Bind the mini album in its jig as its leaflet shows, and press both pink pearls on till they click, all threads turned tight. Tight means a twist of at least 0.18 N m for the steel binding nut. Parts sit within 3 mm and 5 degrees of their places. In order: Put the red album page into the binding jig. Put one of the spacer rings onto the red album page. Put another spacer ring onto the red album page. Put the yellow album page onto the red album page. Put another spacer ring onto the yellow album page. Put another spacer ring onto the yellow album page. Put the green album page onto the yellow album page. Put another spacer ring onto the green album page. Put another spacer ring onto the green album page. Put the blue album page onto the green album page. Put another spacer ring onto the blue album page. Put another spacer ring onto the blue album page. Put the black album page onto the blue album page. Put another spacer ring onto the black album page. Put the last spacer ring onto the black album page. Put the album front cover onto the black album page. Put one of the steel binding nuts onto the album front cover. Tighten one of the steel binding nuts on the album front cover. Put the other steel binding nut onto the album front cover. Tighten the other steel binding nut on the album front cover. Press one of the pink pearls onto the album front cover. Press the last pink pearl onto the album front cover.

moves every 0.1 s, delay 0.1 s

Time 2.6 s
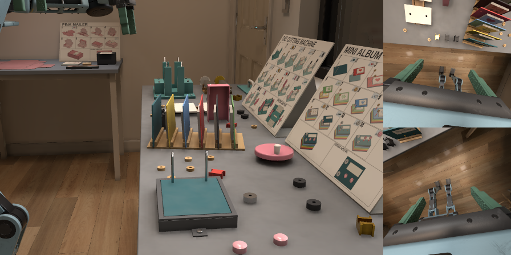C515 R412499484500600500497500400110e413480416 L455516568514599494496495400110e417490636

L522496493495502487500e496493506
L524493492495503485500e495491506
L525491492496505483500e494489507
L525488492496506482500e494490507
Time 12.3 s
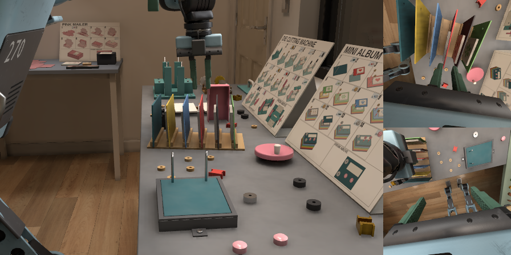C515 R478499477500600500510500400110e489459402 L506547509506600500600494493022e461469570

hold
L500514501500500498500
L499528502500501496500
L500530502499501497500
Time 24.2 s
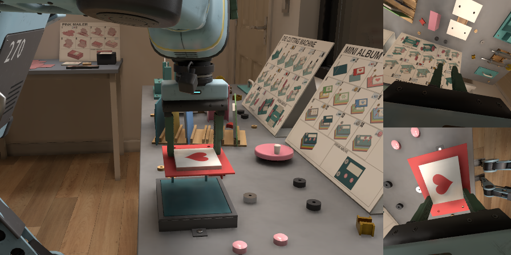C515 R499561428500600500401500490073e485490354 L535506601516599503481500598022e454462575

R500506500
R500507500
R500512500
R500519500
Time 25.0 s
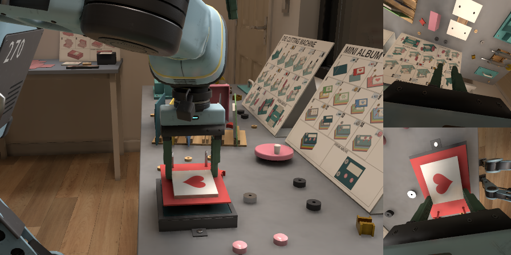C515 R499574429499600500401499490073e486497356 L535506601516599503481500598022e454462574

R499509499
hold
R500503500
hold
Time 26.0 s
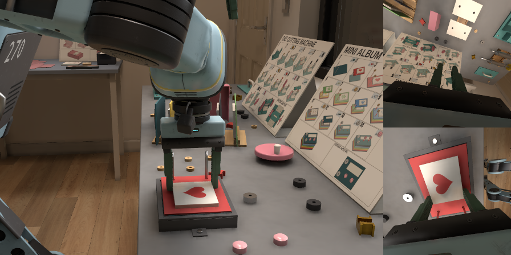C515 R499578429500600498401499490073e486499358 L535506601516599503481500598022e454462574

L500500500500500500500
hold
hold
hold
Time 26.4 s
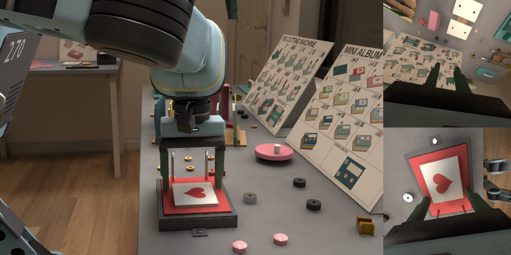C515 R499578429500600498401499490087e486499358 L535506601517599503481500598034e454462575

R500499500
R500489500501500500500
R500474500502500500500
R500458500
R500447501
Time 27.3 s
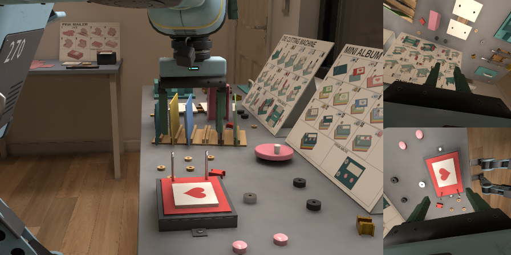C515 R499548429500600500401500490087e485484354 L535506602517599503481500598034e454462575

R501444500e496471501 L501508499
R500449500 L502519499500501500500
R500464501 L502525500
R500484501 L502525500500501500500
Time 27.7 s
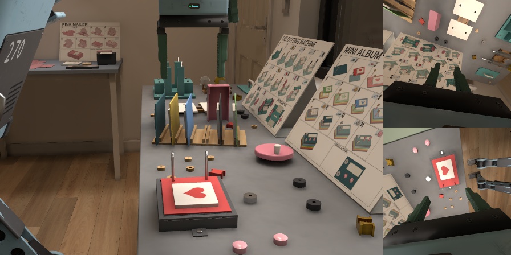C515 R499524429499600500400499490087e483472354 L535510601517599503482500598034e454464576

L502518500
hold
hold
R500500500
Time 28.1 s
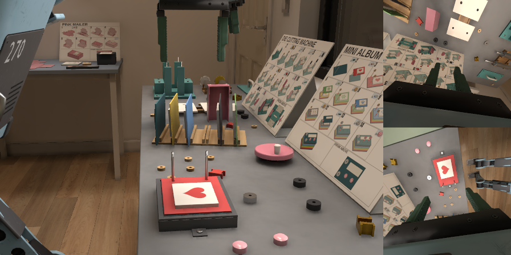C515 R499520430499600500400499490087e483470354 L536517601517599503482500598034e453467577

hold
B501501500
B502504500
B504507500
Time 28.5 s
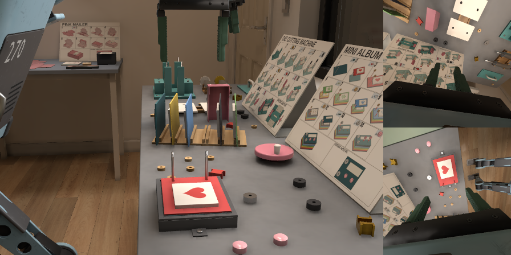C515 R499519430499600500400499490087e483470354 L536517601517599503482500598034e453467577

B505511500
L500501501 B507514500
B509517500
B511520500
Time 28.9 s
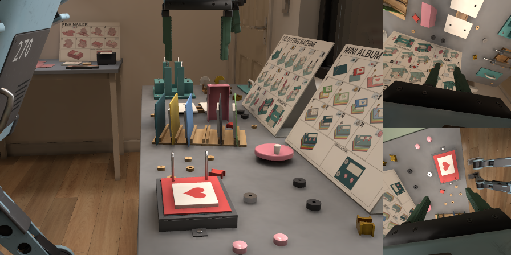C515 R501519435499600500400499490087e485470359 L538517607517599503482500598034e455467582

B512522499
B513525499
B514527500
B515530500
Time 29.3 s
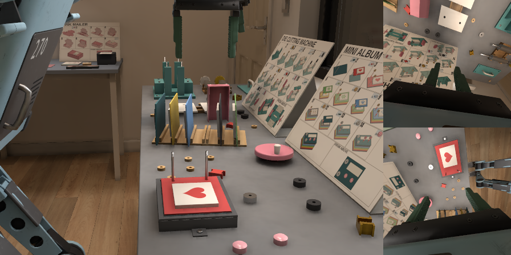C515 R505520446499600500400499491087e489470369 L543517617517599503483500598034e459467592

B516532500
B518533499
B519535499
B519536500
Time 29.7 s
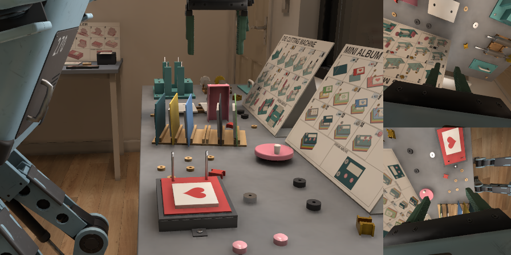C515 R511519460499600500400499491087e495470383 L549517632517599503483500598034e465467606

B519537500
B520538499
B520539499
B520539500
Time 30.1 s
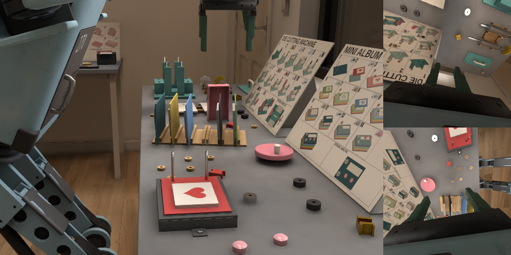C515 R518519477499600500400499491087e502470400 L556517649517599503483500599034e473467623

B521539500
B521539499
B520538499
B519537500
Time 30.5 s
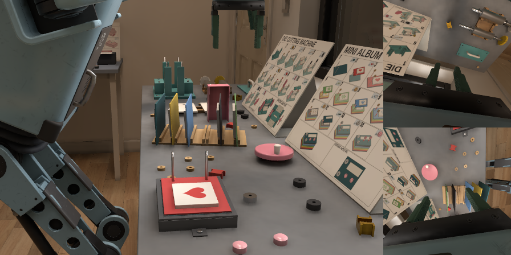C515 R526520495499600500400499491087e509470418 L564517667517599503483500599034e480467641

B519536500
B518534499
B517533499
B516531500
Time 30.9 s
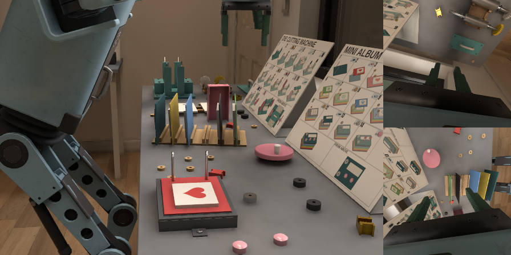C515 R532520511499600500400499491087e516470434 L571517683517599503483500599034e487467657

B515529500
B514526500
B513524500
B511522500
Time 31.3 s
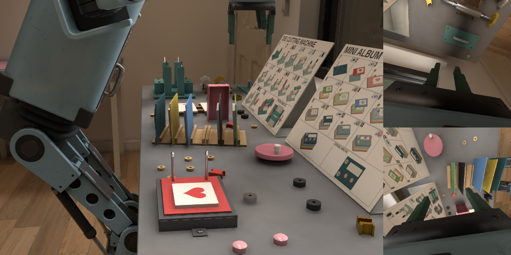C515 R538519524499600500400499491087e521470447 L576517696517599503483500599034e493467671

B510519499
B508515499
B506512500
B505509500
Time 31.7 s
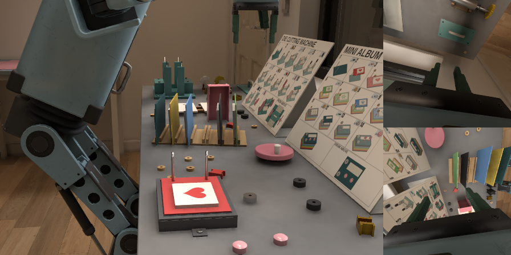C515 R541520532499600500400499491087e525470456 L580517704517599503483500599034e497467679

B504506500
B502503500
hold
B500501500
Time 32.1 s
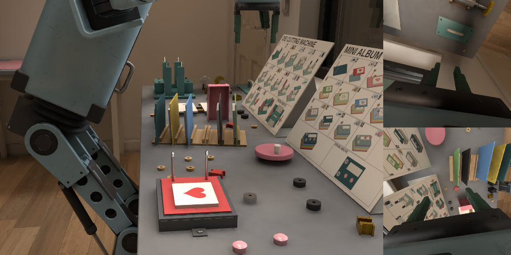C515 R542520535499600500400499491087e526470459 L581517706517599503483500599034e498467682

B501502500
B502503500
B502504500
B502505500
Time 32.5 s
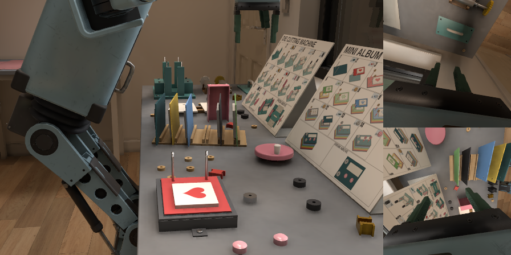C515 R543520535499600500400499491087e526470460 L581517707517599503483500599034e498467683

B503506500
B503506500
B503507500
B504508500
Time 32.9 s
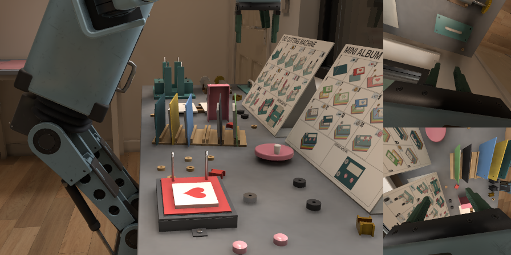C515 R544520538499600500400499491087e527470462 L582517709517599503483500599034e499467685

B505508500
B505508500
B504509500
B504509499
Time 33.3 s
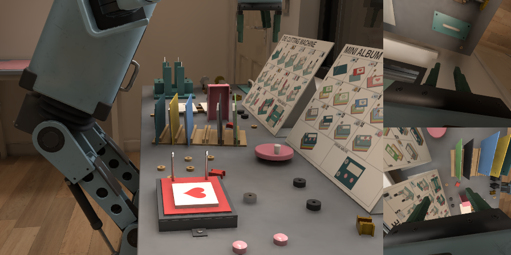C515 R545520542499600500400499491087e529470466 L584517713517599503483500599034e501467689

B505509499
B505509500
B505509500
B505509500
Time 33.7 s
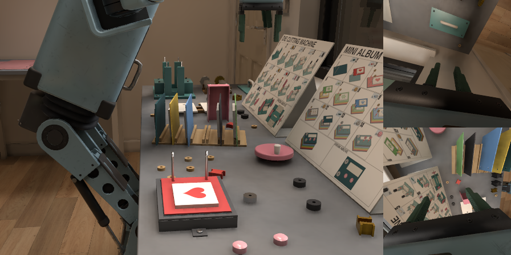C515 R547520546499600500400499491087e530470470 L586517717517599503483500599034e503467693

B505510500
B505509500
B504509500
B504508500
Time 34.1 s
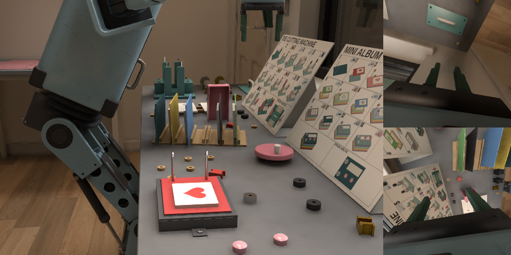C515 R549519550499600500400499491087e532470474 L588517721517599503483500599034e505467697

B504508500
B504507500
B503506500
B503506500
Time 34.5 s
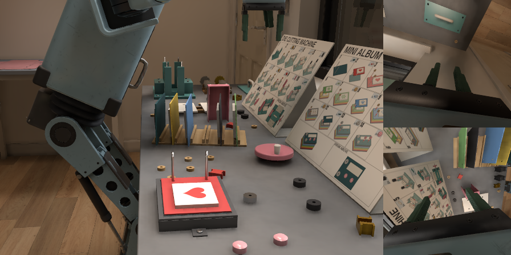C515 R550520554499600500400499491087e534470478 L589517725517599503483500599034e506467701

B503505500
B502504500
B502503500
B501503500
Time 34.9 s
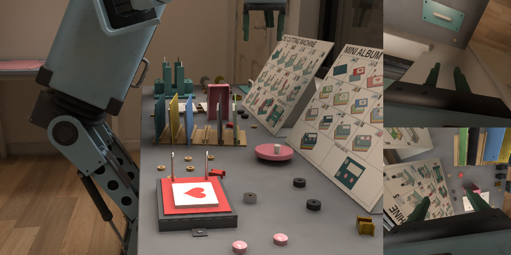C515 R551520556499600500400499491087e535470480 L590517727517599503483500599034e507467703

hold
hold
B501500500
B501501500
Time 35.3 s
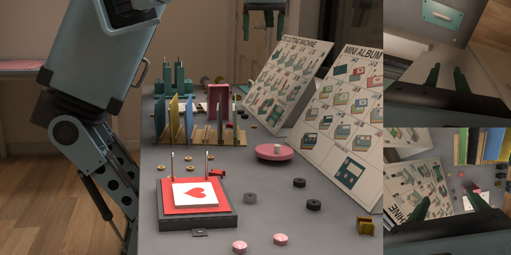C515 R551519556499600500400499491087e535470481 L590517728517599503483500599034e507467704

B501502500
B502503500
B502504500
B502504500
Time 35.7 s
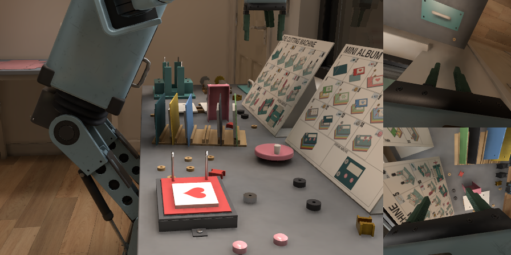C515 R552519557499600500400499491087e535470482 L591517729517599503483500599034e508467705

B502504500
B502504500
B502504500
B502504500
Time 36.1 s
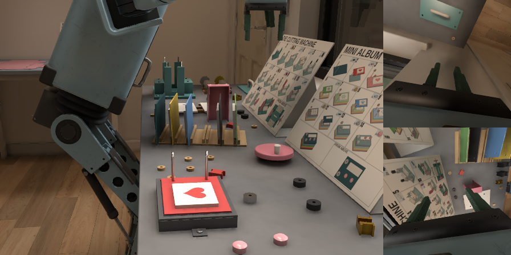C515 R552520559499600500400499491087e536470483 L591517730517599503483500599034e508467707

B502504500
B502503500
hold
B500501500
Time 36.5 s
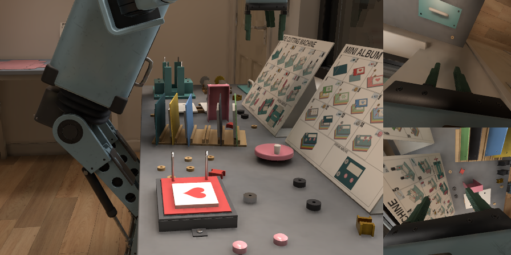C515 R553519561499600500400499491087e537470485 L592517732517599503483500599034e509467708

hold
hold
hold
hold
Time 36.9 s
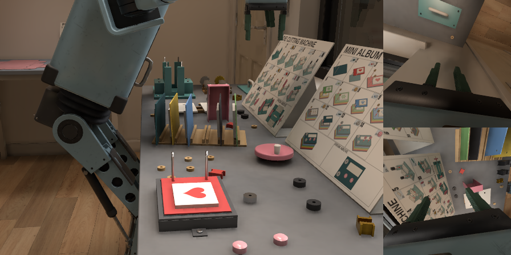C515 R553520561499600500400499491087e537470485 L592517732517599503483500599034e509467709

hold
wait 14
L491501499
L482502498
L475506498e470502524
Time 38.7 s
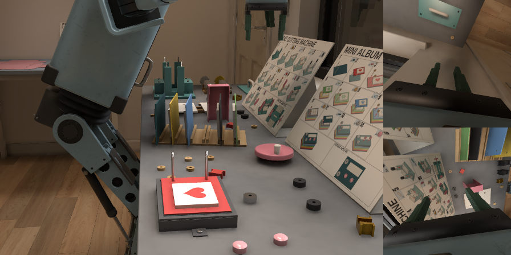C515 R553520561499600500400499491087e537470485 L591517732517599503484500599034e507466710

L474511498e469506523
L479511498e475506517
L485508498
L492504499
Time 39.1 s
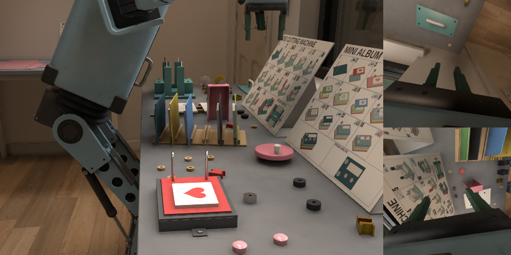C515 R553520561499600500400499491087e537470485 L580521731517598503483500599034e495467720

hold
hold
L501505500498493500500
L502510501496485500500
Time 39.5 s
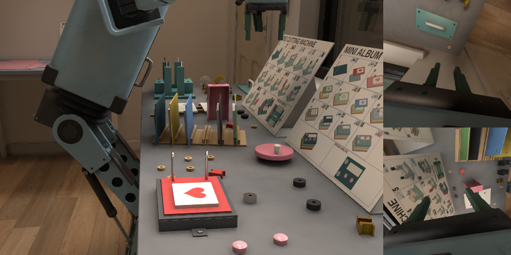C515 R553519561499600500400499491087e537470485 L578522731517599503483500599034e493468721

L503514502495478500500
L503517502494474500500
L503518501494472499500
L503518501494472499500
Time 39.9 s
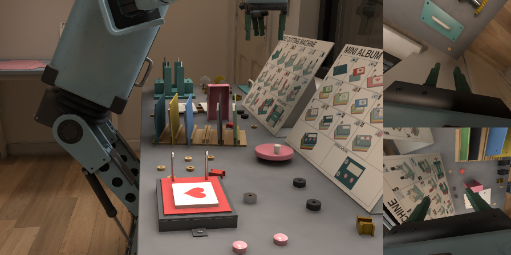C515 R553520561499600500400499491087e537470485 L579528731516599501454507589034e494470721

L504517501493472500500
L504517501493472500500
L504517501494472499500
L503518502494472499500
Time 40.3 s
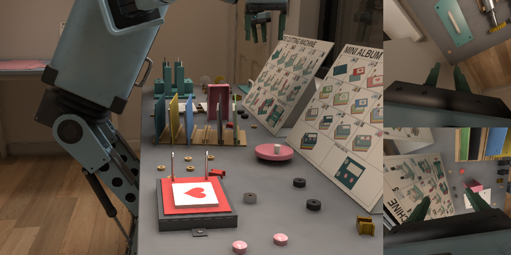C515 R553520561499600500400499491087e537470485 L581535732517599498422514561034e496473720

L503518502493472499500
L504517501493472500500
L504517501493473500500
L504518502494473499500
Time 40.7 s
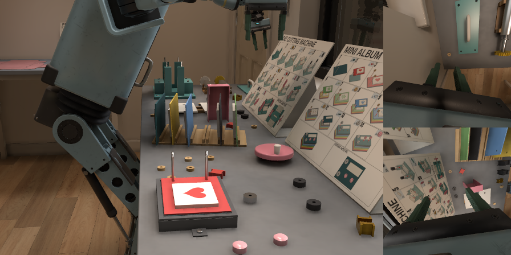C515 R553519561499600500400499491087e537470485 L582543732518598496404519521034e498477720

L503517502494472499500
L503517501494472500500
L504517501493472500500
L504518502493472500500
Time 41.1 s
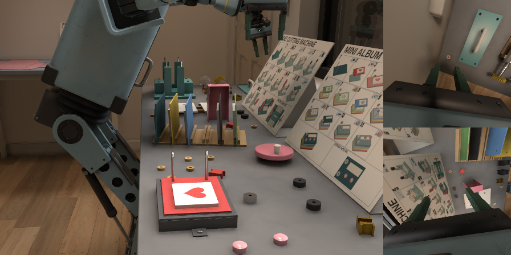C515 R553519561499600500400499491087e537470485 L584551733521598495404519478034e499480719

L504517502494472499500
L504517502494472499500
L503518501493472499500
L503518501493472500500
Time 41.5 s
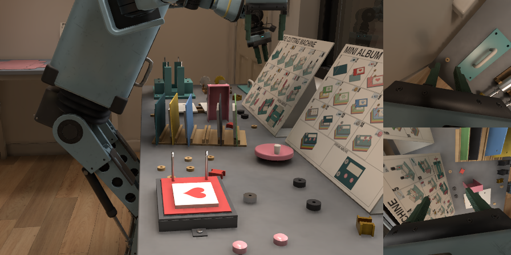C515 R553519561499600500400499491087e537470485 L586559734524597495423515438034e501484719

L504518502494472500500
L504517502494473499500
L503517502493473499500
L503516503494474500500
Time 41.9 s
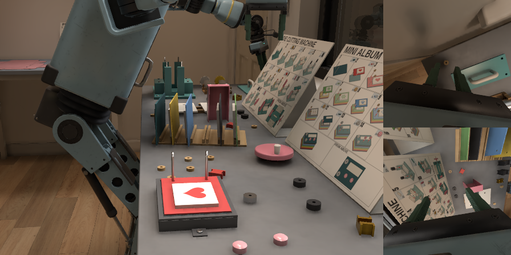C515 R553520561499600500400499491087e537470485 L587566734526596496455508411034e503487717

L503513502495479500500
L503509501496485499500
L501505500498492500500
L500501500500497500500
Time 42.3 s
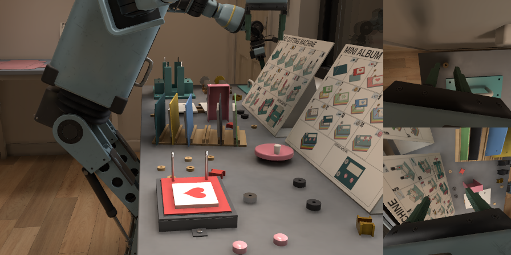C515 R553520561499600500400499491087e537470485 L589572735528596497486500401034e505490716

hold
hold
hold
L500515500500501500500
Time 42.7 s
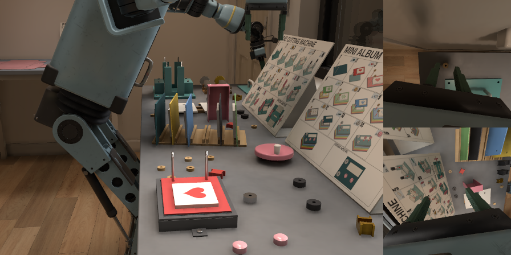C515 R553520561499600500400499491087e537470485 L589573735528596497489500401034e505490716

L500529500
L501532500
L501524500
L500514500500500500500
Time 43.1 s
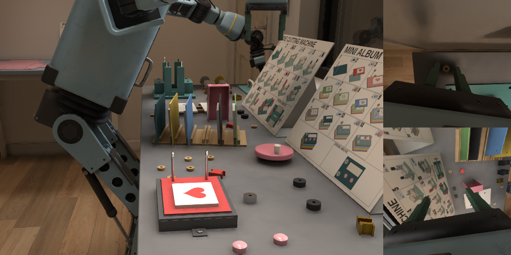C515 R553520561499600500400499491087e537470485 L589583735527596497488500401034e508497713

hold
hold
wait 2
L500500500500500500466
hold
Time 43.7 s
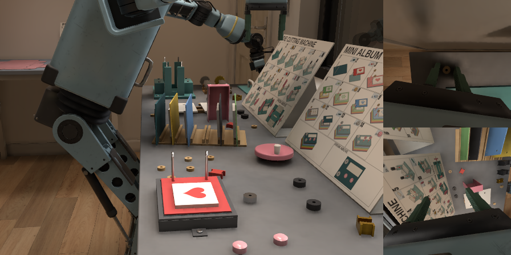C515 R553519561499600500400499491087e537470485 L589585735528596497488500401034e509499712

hold
hold
hold
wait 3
L500484500
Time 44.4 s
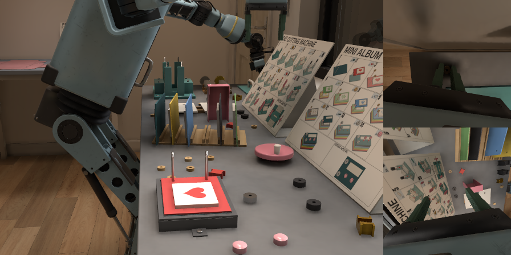C515 R553520561499600500400499491087e537470485 L589585735528596497488500401017e509499712

L500466500
L499450501
L498444498500501501500
R502500498 L497444488500504501500
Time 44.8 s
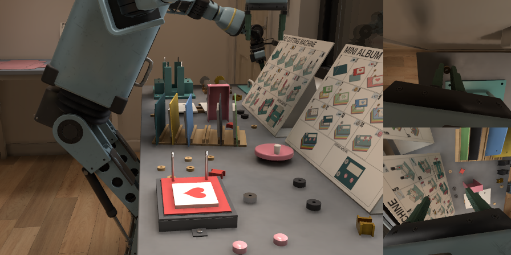C515 R553520561499600500400499491087e537470485 L589573736528596497488500401017e505491716

R503500496 L494451475500509501500
R504500493 L490467459500515500500
R506500491 L486483447500519500500
R507500490 L485490441499521501500
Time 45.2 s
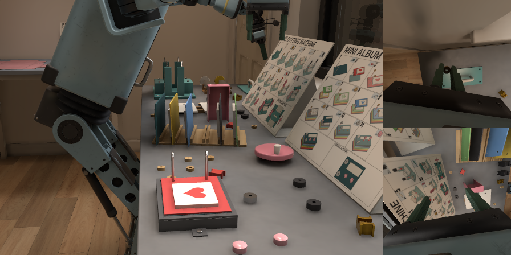C515 R554519559499600500400499491087e536471484 L586552725527596494475501403017e497479720

R506500489 L485491440499522501500
R506500489 L485492439500522501500
R506500490 L484492439500522500500e501492498
R507500490 L484491440499522500500e503489496
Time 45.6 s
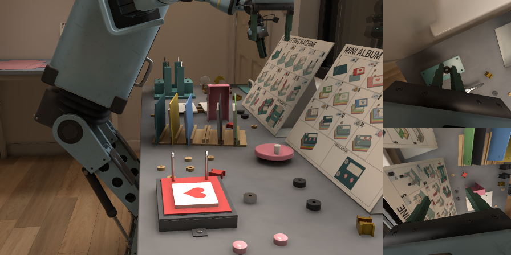C515 R557519555499600500400499491087e534472481 L579548699523596486446501416017e493475722

R507500490 L484492440499522501500e509491493
R506501490 L485492440500521501500
R506500490 L485491440500521500500
R506500489 L484491440499522500500
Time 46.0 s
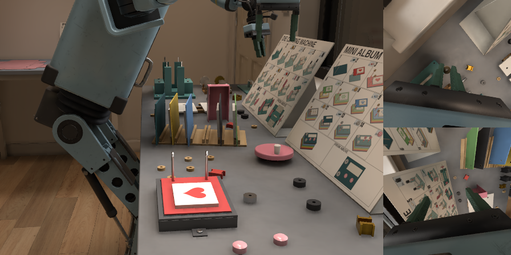C515 R560520550499600500400499491087e533473478 L572544673517596479422500438017e497471719

R507500489 L484492441499522501500
R507500490 L484491441500521501500e524490479
R506500490 L484491440500521500500e524486476
R506500490 L484491440499521500500
